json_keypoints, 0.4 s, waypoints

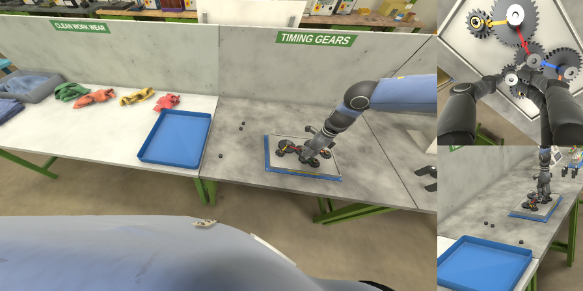R 654 -262 77, 0 0 -100, 83 -56 0, 28, tips 0 -26 177, 15 25 178, -15 25 178. Base. Camera 125 20 717, 55 21 -81, 35 -93 -1
{"arm": {"points": [654.4, -261.6, 197.4, 634.1, -247.9, 77.5, 674.0, -275.2, 77.4], "thumb": [0.0, -26.0, 176.7], "index": [15.2, 24.9, 178.0], "middle": [-15.2, 24.8, 178.1]}, "base": [0.0, 0.0, 0.000]}

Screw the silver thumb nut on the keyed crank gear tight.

{"arm": {"points": [654.3, -262.0, 196.9, 639.3, -251.8, 77.0, 668.6, -271.9, 76.9], "thumb": [0.0, -18.8, 176.7], "index": [15.2, 17.9, 178.0], "middle": [-15.2, 17.8, 178.1]}}
